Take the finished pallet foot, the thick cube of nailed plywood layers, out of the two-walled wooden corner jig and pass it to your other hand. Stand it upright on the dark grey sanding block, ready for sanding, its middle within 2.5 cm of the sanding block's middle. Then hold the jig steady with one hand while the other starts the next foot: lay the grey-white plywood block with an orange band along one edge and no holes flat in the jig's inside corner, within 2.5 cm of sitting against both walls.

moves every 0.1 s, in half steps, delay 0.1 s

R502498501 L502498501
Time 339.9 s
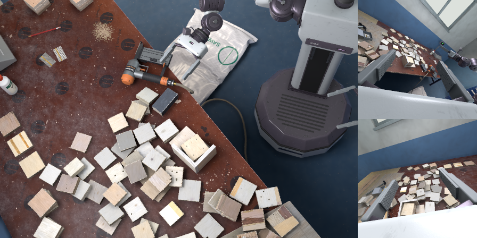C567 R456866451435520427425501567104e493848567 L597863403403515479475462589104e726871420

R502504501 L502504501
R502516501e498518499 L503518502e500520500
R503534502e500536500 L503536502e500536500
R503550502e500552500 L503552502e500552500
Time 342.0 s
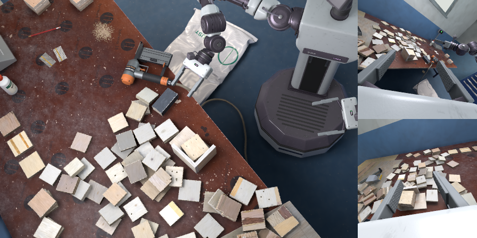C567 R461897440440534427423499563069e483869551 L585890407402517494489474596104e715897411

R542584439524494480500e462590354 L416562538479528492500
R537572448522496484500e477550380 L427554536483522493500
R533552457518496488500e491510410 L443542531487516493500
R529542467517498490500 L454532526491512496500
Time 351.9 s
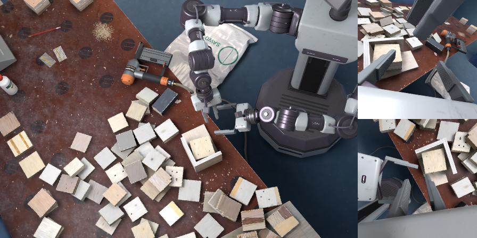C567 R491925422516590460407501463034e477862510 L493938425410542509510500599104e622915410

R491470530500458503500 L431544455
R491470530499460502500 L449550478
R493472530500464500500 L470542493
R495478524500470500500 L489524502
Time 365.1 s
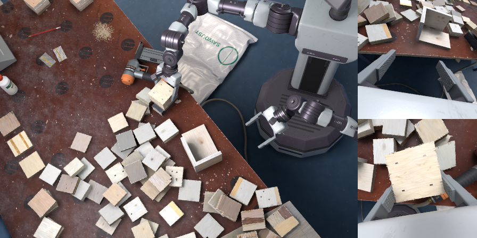C567 R436956469473591467423500564092e480888547 L534952414426557465458500591104e642922405

hold
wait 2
R504492498
hold
hold
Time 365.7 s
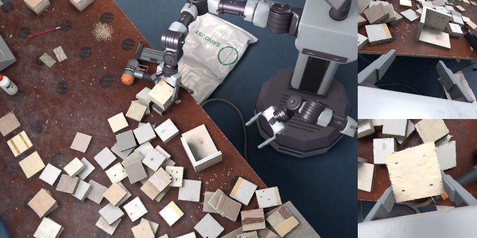C567 R436955469473591467423500564092e480888547 L534952414426557465458500591104e642922405

hold
R503504502
R502512501
R500518503
R500516503
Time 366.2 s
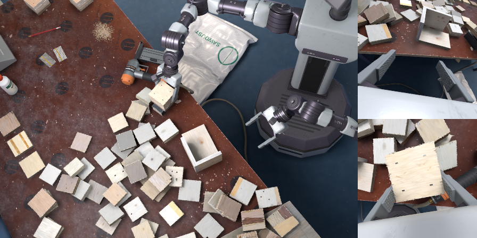C567 R436957469473590467423500564092e480888546 L534952414426557465458500591104e642922405

R502508501
hold
hold
hold
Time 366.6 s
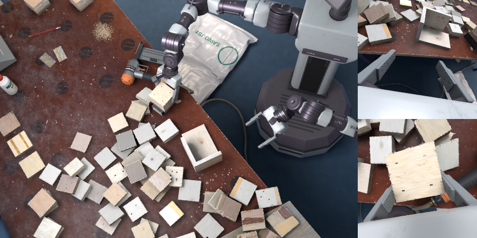C567 R435959469473591467423500564092e480888546 L534952414426557465458500591104e642922405

hold
hold
R504500501
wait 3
R502500501500500500512
hold
hold
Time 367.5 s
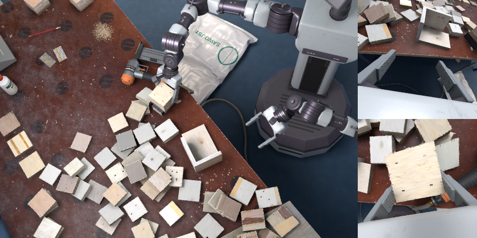C567 R436959469473591467423500564094e480888546 L534952414426557465458500591104e642922405

hold
hold
hold
R505488503
R509476509
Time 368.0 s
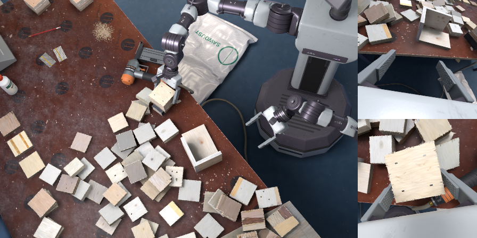C567 R436960469473591467423500564104e480888546 L534952414426557465458500591104e642922405

R517452514
R526426519
R541424498
R558444460502498501500
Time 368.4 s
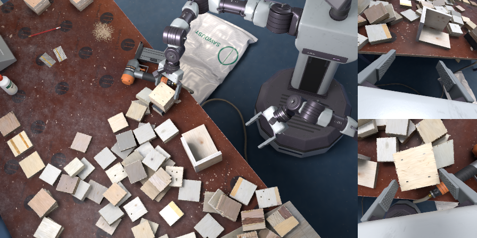C567 R439950471473590467423501564104e481888549 L534952414426557465458500591104e642922405

R571470425502496501500
R575488409
R575496406501496498500
R575496406500494497500
